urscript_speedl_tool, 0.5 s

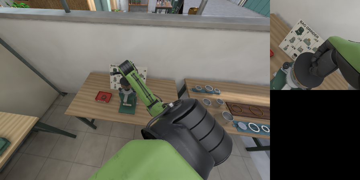R -73 509 487, -1 100 2, -9 -2 100, 13, tips 15 33 124, 21 61 125, 4 61 125, -12 55 122. Base. Head -40 53. Camera 893, 0 80 60, 100 0 0

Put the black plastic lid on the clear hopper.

speedl(in_tool([-0.001, 0.000, 0.013, 0.00, 0.00, -0.01]), a=5)
rq_move(254)
set_thumb([0.000, 0.000, 0.000])
set_index([0.000, 0.000, 0.000])
set_middle([0.000, 0.000, 0.000])
set_ring([0.000, 0.000, 0.000])
set_base([0.000, 0.000, 0.000])
set_head([0.00, 0.00])
